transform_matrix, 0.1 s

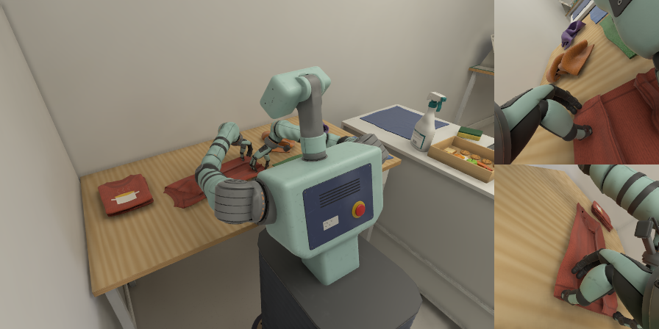R 521 -82 796, 0 0 -100, 26 97 0, 33, tips 12 16 104, 18 62 105, 4 61 105. L 647 -77 796, 1 0 -100, -42 91 -1, 33, tips 12 -16 105, 18 -62 105, 3 -62 105. Base. Camera -401 466 1523, 74 -39 -55, -48 -87 -4
right matrix: -0.965 0.261 0.004 0.521 0.261 0.965 -0.004 -0.082 -0.005 -0.003 -1.000 0.796; gripper: 0.033; thumb: 0.012 0.016 0.104; index: 0.018 0.062 0.105; middle: 0.004 0.061 0.105
left matrix: -0.908 -0.419 0.005 0.647 -0.419 0.908 -0.003 -0.077 -0.003 -0.005 -1.000 0.796; gripper: 0.033; thumb: 0.012 -0.016 0.105; index: 0.018 -0.062 0.105; middle: 0.003 -0.062 0.105
base: 0.000 0.000 0.000

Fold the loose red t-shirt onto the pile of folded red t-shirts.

right matrix: -0.965 0.261 0.002 0.522 0.261 0.965 -0.005 -0.080 -0.004 -0.004 -1.000 0.795; gripper: 0.025; thumb: 0.012 0.021 0.104; index: 0.018 0.058 0.105; middle: 0.004 0.058 0.105
left matrix: -0.908 -0.419 0.004 0.645 -0.419 0.908 -0.003 -0.074 -0.003 -0.004 -1.000 0.793; gripper: 0.023; thumb: 0.012 -0.022 0.105; index: 0.018 -0.057 0.105; middle: 0.003 -0.057 0.105
